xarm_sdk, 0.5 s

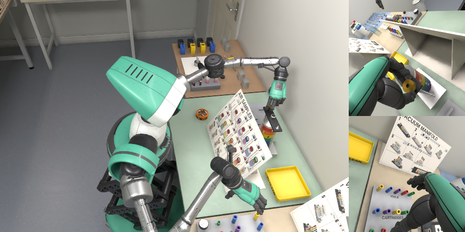R 475 -213 248, 0 0 -100, 100 0 0, 96, tips 15 -12 123, 21 106 124, 4 106 125, -13 107 122, -28 104 102. L 559 346 221, -1 0 -100, 1 100 0, 22, tips 15 -28 124, 24 -66 125, 6 -66 125, -10 -43 56, -22 -42 51. Base. Camera 336 -745 1188, -16 67 -72, 97 25 2
right.set_servo_cartesian([475.2, -213.2, 247.8, -179.8, 0.0, 89.9])
right.set_gripper_position(850)
right.move_thumb(14.9, -12.0, 123.1)
right.move_index(21.1, 105.6, 124.2)
right.move_middle(3.9, 106.3, 125.3)
right.move_ring(-12.5, 106.7, 121.6)
right.move_little(-28.1, 104.4, 102.2)
left.set_servo_cartesian([559.1, 345.9, 221.0, 180.0, -0.6, 179.2])
left.set_gripper_position(197)
left.move_thumb(15.4, -28.3, 124.3)
left.move_index(24.0, -65.6, 125.4)
left.move_middle(5.6, -65.6, 125.1)
left.move_ring(-10.3, -43.1, 56.0)
left.move_little(-22.0, -42.2, 51.3)
base.move(0.0, 0.0, 0.0)

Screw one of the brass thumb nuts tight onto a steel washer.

right.set_servo_cartesian([474.9, -213.8, 247.8, -179.8, 0.0, 89.9])
left.set_servo_cartesian([557.5, 345.1, 221.0, 179.4, -0.2, 214.7])
left.set_gripper_position(263)
left.move_thumb(15.6, -23.9, 124.6)
left.move_index(24.3, -69.9, 125.5)
left.move_middle(5.6, -68.8, 125.6)
left.move_ring(-10.6, -42.7, 55.6)
left.move_little(-21.6, -42.2, 51.3)
